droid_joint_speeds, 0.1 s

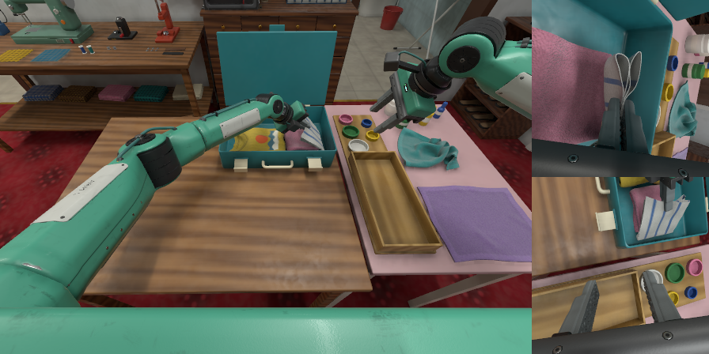R joints 82 62 -69 113 86 -80 -43, 589 -276 285, 33 26 -91, 94 1 34, 49. L joints 70 2 -80 47 91 -37 43, 796 -148 91, 35 -67 -65, 1 -70 72, 3. Torso joints 631. Base. Head 0 52. Camera 132 -2 635, 62 0 -79, 0 -100 0

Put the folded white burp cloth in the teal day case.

[0.00, 0.00, 0.00, 0.00, 0.00, 0.00, 0.00, 0.55, -0.10, 0.14, 0.03, 0.10, -0.01, 0.03, -0.08, 1.00, 0.000, 0.000, 0.000, 0.00, 0.00, 0.00]
